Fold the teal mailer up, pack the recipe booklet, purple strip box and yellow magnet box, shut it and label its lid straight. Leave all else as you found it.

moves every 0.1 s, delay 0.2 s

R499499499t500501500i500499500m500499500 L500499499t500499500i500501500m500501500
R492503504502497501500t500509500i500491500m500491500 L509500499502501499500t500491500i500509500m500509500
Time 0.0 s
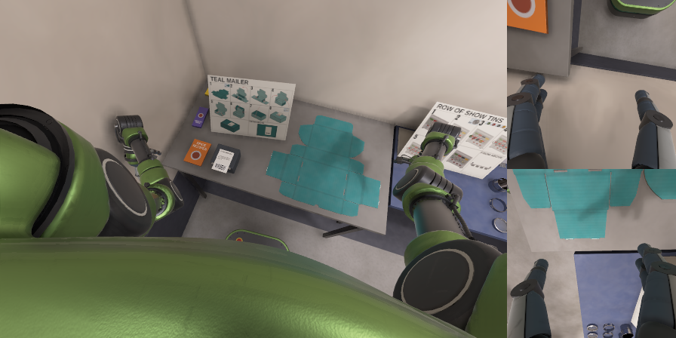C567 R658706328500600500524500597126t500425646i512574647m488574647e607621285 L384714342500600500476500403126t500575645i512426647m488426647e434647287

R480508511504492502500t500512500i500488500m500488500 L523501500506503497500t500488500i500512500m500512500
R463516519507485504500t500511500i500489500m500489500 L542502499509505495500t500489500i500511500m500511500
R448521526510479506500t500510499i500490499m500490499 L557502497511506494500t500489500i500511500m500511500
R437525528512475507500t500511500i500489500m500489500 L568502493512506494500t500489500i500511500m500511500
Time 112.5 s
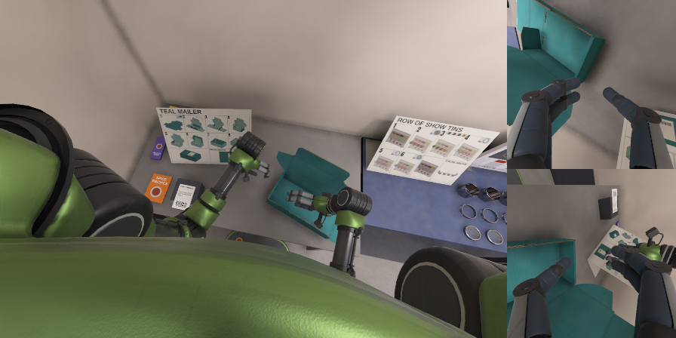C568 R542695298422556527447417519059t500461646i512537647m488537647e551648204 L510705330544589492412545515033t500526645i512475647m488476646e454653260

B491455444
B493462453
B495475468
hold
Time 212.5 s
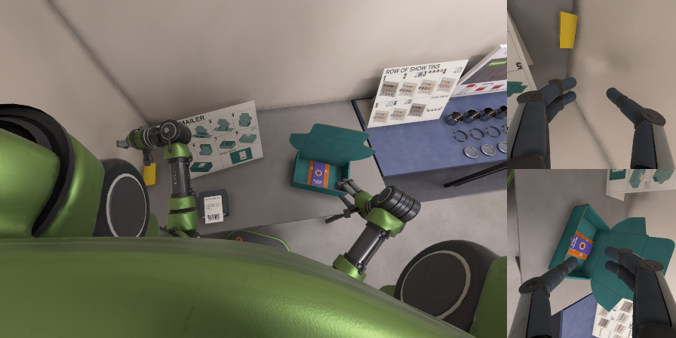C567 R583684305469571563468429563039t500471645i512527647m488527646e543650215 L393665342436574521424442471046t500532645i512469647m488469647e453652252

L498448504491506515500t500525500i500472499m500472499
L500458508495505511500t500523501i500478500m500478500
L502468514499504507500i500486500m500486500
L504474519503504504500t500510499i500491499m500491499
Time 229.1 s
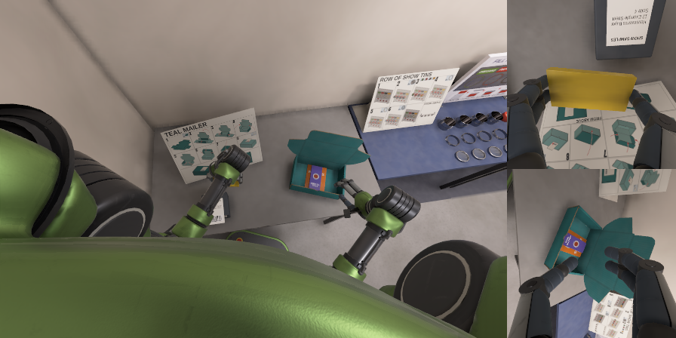C567 R583684305469571563468429563039t500471645i512527647m488527646e543649215 L471711326503600503400503500109t500562645i512436646m488436646e445652249

B502491493
B506478482
B510464471
B512453463
B514446457
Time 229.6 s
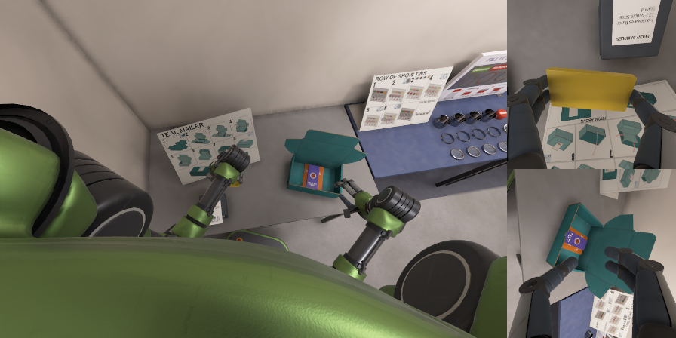C567 R585683305469571563468430563039t500471645i512527647m488527646e547650215 L473711326504600504400504500109t500562645i512436646m488436646e448652249

B514444455
R499499499 B513447457
B511455464
B508467472
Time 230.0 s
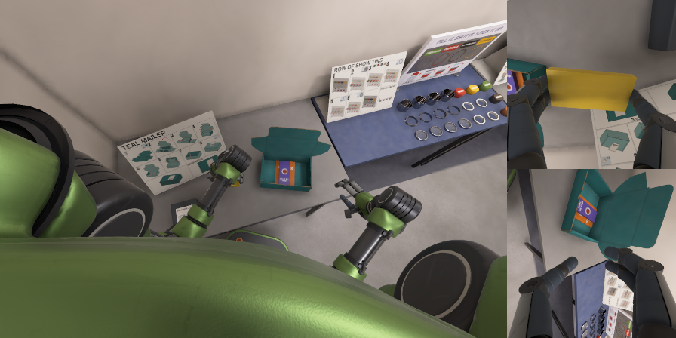C567 R583684305468571563469429564039t500471645i512527647m488527646e542650214 L471711326503600503400503501109t500562645i512436646m488436646e444652248

B505480483
hold
hold
hold
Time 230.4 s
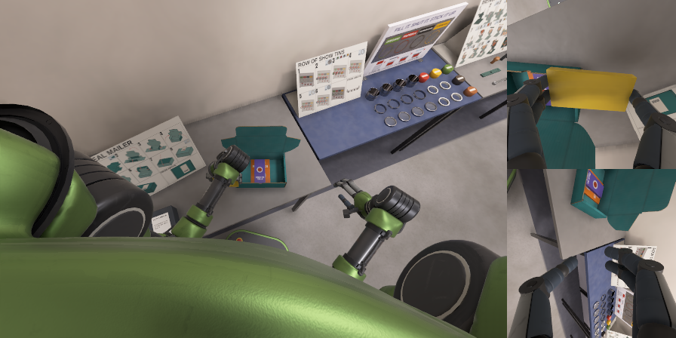C567 R581684305468571563469429563039t500471645i512527647m488527646e540649214 L469711326502600504400502500109t500562645i512436646m488436646e442652249

hold
hold
hold
hold
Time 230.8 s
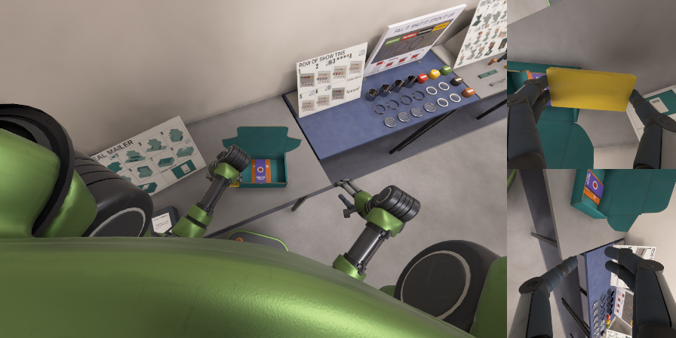C567 R584683305469571563468430563039t500471645i512527647m488527646e545650214 L472711326503600503400503500109t500562645i512436646m488436646e446652249

hold
hold
hold
hold
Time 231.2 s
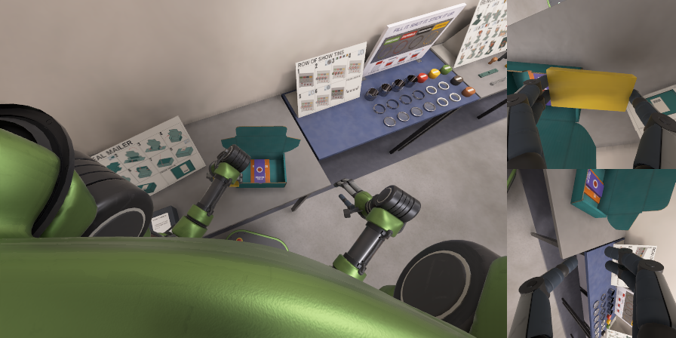C567 R583684305468571563469429563039t500471645i512527647m488527646e543650215 L471711326503600504400503500109t500562645i512436646m488436646e444652249

hold
L511502505501500500500
L522505512502500501500
L532508518504499501500
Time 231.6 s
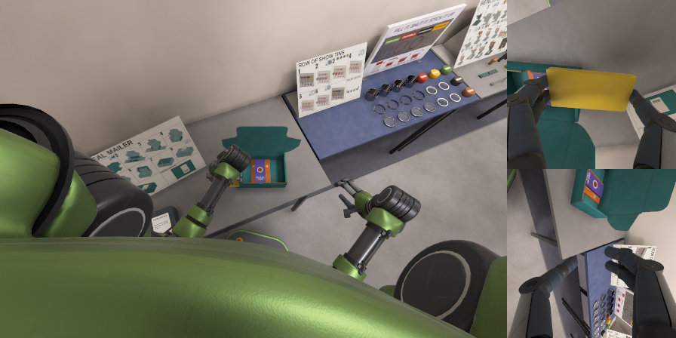C567 R583684305469571563468429563039t500471645i512527647m488527646e544650215 L471711326503600503400503500109t500562645i512436646m488436646e445652249

L536509521504499501500
L538510522504499501500
L539509522504499500500
L539509521504499500500
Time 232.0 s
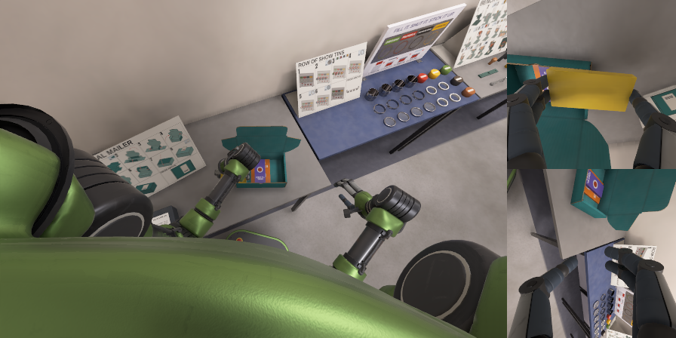C567 R583684305469571563468429563039t500471645i512527647m488527646e543650215 L481714332502600507400502500109t500562645i512436646m488436646e449653257

L539509521504499500500
L538511521504500501500
L536514521
L532519518500500500500
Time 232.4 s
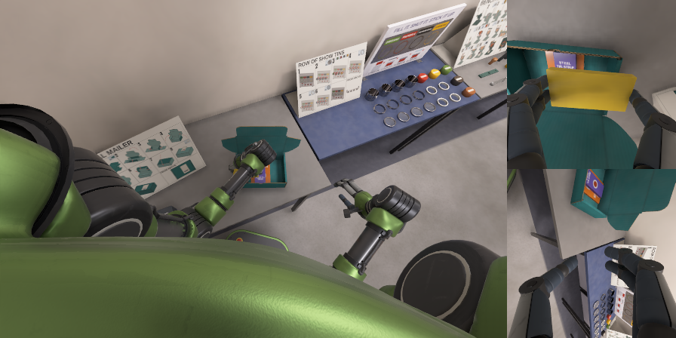C567 R583684305469571563468429564039t500471645i512527647m488527646e543650214 L494717340500599512400501499109t500562645i512436646m488436646e457652267

L527524515496499499500
L519529511494500499500
L512531509492500499500
L506530506492500500500
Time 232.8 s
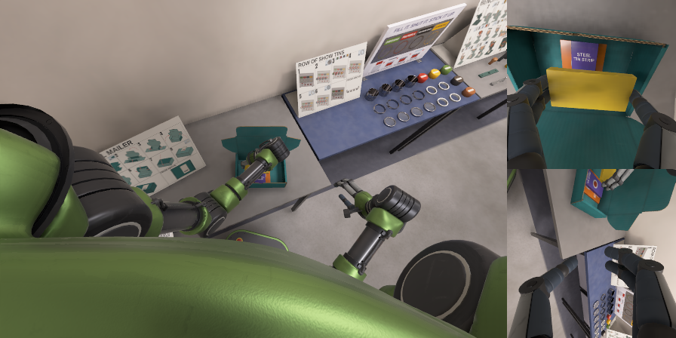C567 R583684305469571563469429564039t500471645i512527647m488527646e543650214 L506724347499599512400500498109t500562645i512436646m488436646e467650278

L502527504492500500500
L500522502
L499517501
L499515500
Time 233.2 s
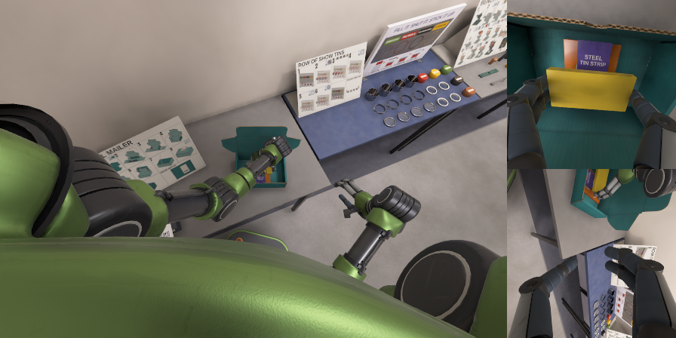C567 R583684305469571563469429563039t500471645i512527647m488527646e543649214 L510735349499600502400499498109t500562645i512436646m488436646e476645288

L499513499
L499509498
hold
hold
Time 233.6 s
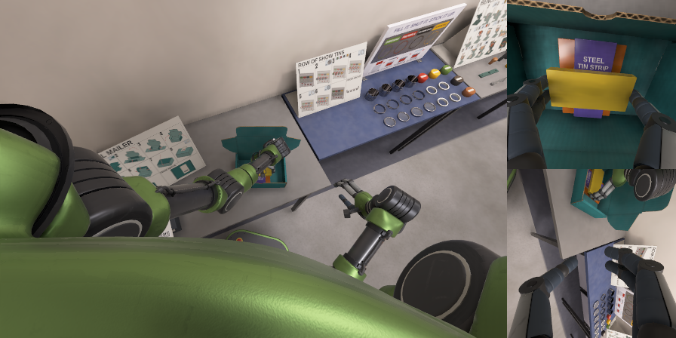C567 R583684305469571563469429563039t500471645i512527647m488527646e543649214 L509742350499600500400499498109t500562645i512436646m488436646e479643293

hold
Lt500487502i500513502m500512502
Lt500496501i500504501m500504501
Lt500501500i500499500m500499500
Lt500502500i500498500m500498500
Lt500503500i500497500m500497500
Lt500504500i500496500m500496500
Lt500508500i500494500m500493500
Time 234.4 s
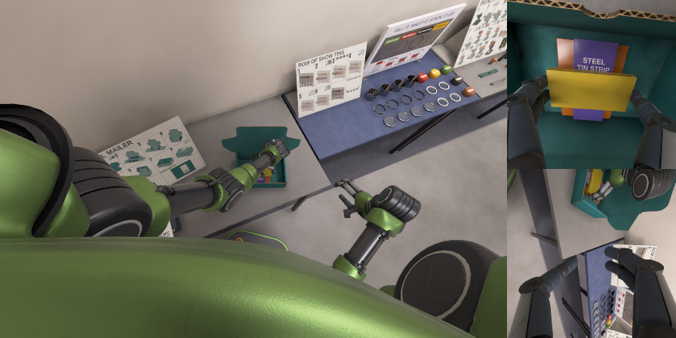C567 R583684305469571563469429563039t500471645i512527647m488527646e543649214 L510743349500600500400500498114t500565645i512434646m488434646e479642293

Lm500496500
hold
Li500500501
hold
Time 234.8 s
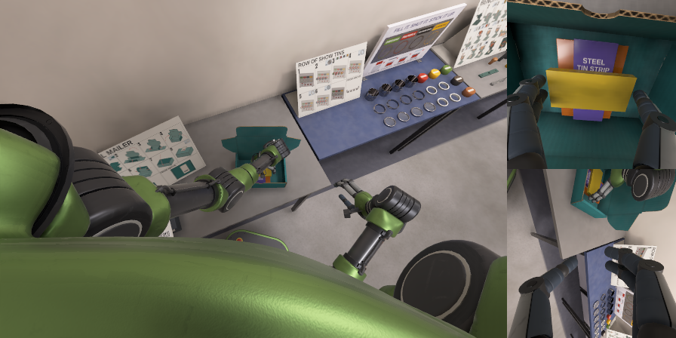C567 R583684305469571563469429563039t500471645i512527647m488527646e543649214 L510743349500600500400500498126t500573645i512427646m488428646e479642293

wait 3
R498503513500502502500 L499486500
R497507529500505505500 L499472499502500500500
R495511547500508509500 L499460497507500500500
R492512554500509510500 L500459494512500500500
R493509541499507508500 L499470494511500500500
